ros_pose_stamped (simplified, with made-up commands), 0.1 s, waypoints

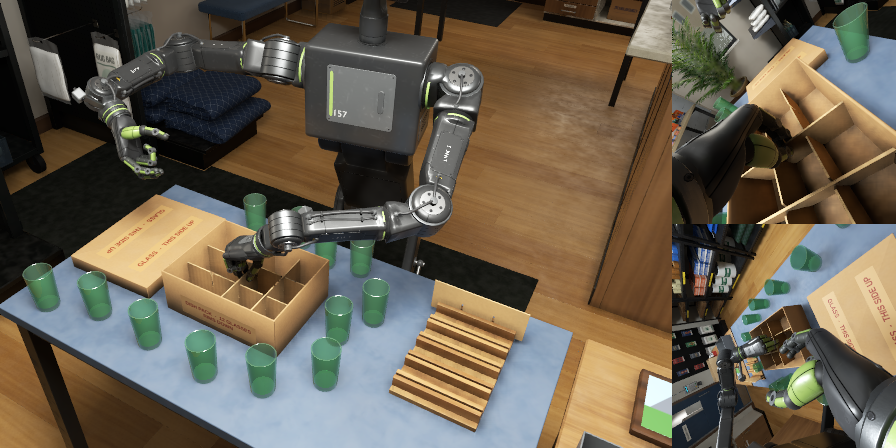R 373 -392 294, 2 100 0, 57 -1 -82, 64, tips 15 7 125, 24 86 125, 6 86 125, -10 40 66, -22 39 59. L 463 -144 85, 0 -8 -100, 24 97 -8, 0, tips 15 -41 125, 23 -54 125, 6 -53 125, -10 -43 56, -22 -42 51. Base. Camera 1361 344 981, -77 -24 -60, -32 95 3
right_pose: {position: {x: 0.3727, y: -0.3921, z: 0.2941}, orientation: {x: -0.676, y: -0.203, z: -0.218, w: 0.674}}
right_gripper: {position: 0.0637}
right_thumb: {thumb_x: 0.0151, thumb_y: 0.0075, thumb_z: 0.1246}
right_index: {index_x: 0.0237, index_y: 0.0861, index_z: 0.1254}
right_middle: {middle_x: 0.0062, middle_y: 0.0862, middle_z: 0.1252}
right_ring: {ring_x: -0.0098, ring_y: 0.0401, ring_z: 0.0658}
right_little: {little_x: -0.0215, little_y: 0.0392, little_z: 0.0594}
left_pose: {position: {x: 0.4629, y: -0.1441, z: 0.0852}, orientation: {x: 0.120, y: 0.992, z: -0.042, w: 0.007}}
left_gripper: {position: 0.0000}
left_thumb: {thumb_x: 0.0146, thumb_y: -0.0406, thumb_z: 0.1246}
left_index: {index_x: 0.0233, index_y: -0.0545, index_z: 0.1253}
left_middle: {middle_x: 0.0061, middle_y: -0.0533, middle_z: 0.1252}
left_ring: {ring_x: -0.0099, ring_y: -0.0428, ring_z: 0.0561}
left_little: {little_x: -0.0218, little_y: -0.0415, little_z: 0.0508}
base: {forward: 0.0000, left: 0.0000, turn_left: 0.000}

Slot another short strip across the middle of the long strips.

right_pose: {position: {x: 0.3726, y: -0.3918, z: 0.2944}, orientation: {x: -0.677, y: -0.202, z: -0.218, w: 0.674}}
right_gripper: {position: 0.0631}
right_thumb: {thumb_x: 0.0152, thumb_y: 0.0073, thumb_z: 0.1246}
right_index: {index_x: 0.0237, index_y: 0.0860, index_z: 0.1254}
right_middle: {middle_x: 0.0062, middle_y: 0.0865, middle_z: 0.1252}
right_ring: {ring_x: -0.0099, ring_y: 0.0411, ring_z: 0.0661}
right_little: {little_x: -0.0213, little_y: 0.0393, little_z: 0.0594}
left_pose: {position: {x: 0.4640, y: -0.1439, z: 0.0789}, orientation: {x: 0.119, y: 0.992, z: -0.041, w: 0.008}}
left_thumb: {thumb_x: 0.0148, thumb_y: -0.0522, thumb_z: 0.1206}
left_index: {index_x: 0.0227, index_y: -0.0486, index_z: 0.1228}
left_middle: {middle_x: 0.0055, middle_y: -0.0460, middle_z: 0.1216}
left_ring: {ring_x: -0.0100, ring_y: -0.0431, ring_z: 0.0560}
left_little: {little_x: -0.0206, little_y: -0.0397, little_z: 0.0521}
base: {forward: -0.0009, left: 0.0004, turn_left: 0.000}
